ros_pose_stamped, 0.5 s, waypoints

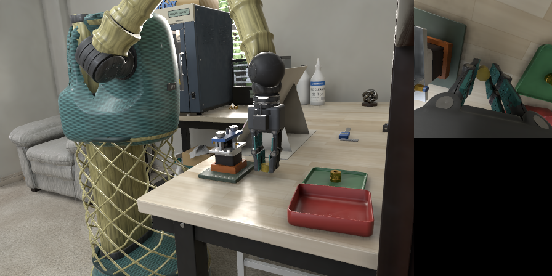R 668 -283 800, -1 0 -100, 100 -4 -1, 24. Camera 902 -1020 1054, -47 85 -23, 88 47 -6
pose: {position: {x: 0.6676, y: -0.2827, z: 0.8003}, orientation: {x: -0.722, y: -0.692, z: 0.003, w: 0.003}}
gripper: {position: 0.0244}

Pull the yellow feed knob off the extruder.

pose: {position: {x: 0.6677, y: -0.2827, z: 0.7783}, orientation: {x: -0.722, y: -0.692, z: 0.002, w: 0.000}}
gripper: {position: 0.0003}
